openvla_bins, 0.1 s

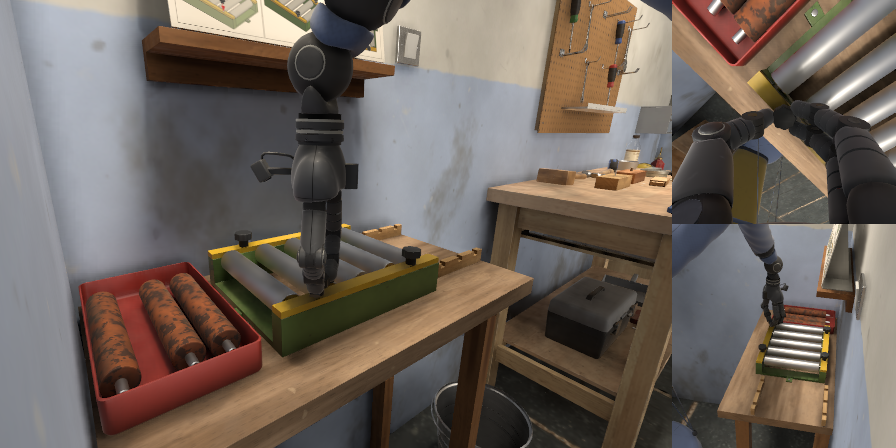R -25 69 483, -3 96 27, 9 -27 96, 19, tips 0 -24 176, 15 18 175, -15 18 176. Base. Camera 298, 2 -96 -27

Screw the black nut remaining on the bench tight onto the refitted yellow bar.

128 128 128 128 165 139 7 128 128 128 128 128 128 128 128 128 128 128 128
